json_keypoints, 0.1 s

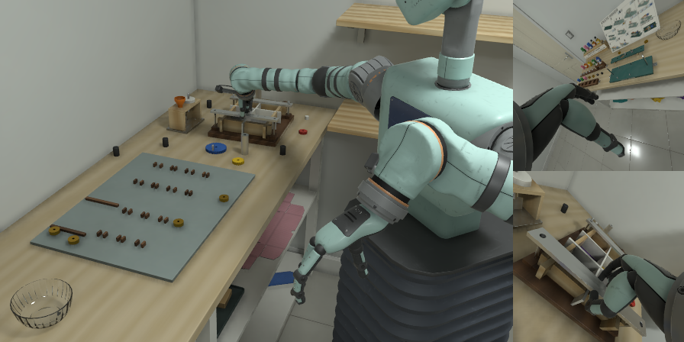R 102 -837 80, 4 -4 -100, -68 -73 0, 11, tips 14 23 91, 14 55 92, 5 38 53. L 484 314 361, 0 0 -100, -100 0 0, 81, tips 13 10 103, 18 -89 104, 3 -90 105. Base. Camera 814 779 828, -37 -79 -48, -91 42 2
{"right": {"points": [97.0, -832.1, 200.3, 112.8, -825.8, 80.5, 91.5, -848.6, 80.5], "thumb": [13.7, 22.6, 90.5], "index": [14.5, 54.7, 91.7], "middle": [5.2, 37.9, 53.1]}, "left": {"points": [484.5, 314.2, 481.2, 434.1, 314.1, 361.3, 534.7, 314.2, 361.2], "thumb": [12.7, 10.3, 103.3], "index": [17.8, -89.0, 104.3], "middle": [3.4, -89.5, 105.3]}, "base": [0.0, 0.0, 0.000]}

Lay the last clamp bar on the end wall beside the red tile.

{"right": {"points": [96.8, -832.3, 199.1, 108.8, -830.1, 79.3, 95.2, -844.7, 79.3], "thumb": [13.7, 30.4, 86.7], "index": [16.5, 43.5, 86.1], "middle": [5.2, 38.0, 53.1]}, "left": {"points": [484.5, 314.4, 481.2, 434.1, 314.2, 361.2, 534.7, 314.3, 361.1]}, "base": [-0.1, -0.1, 0.000]}
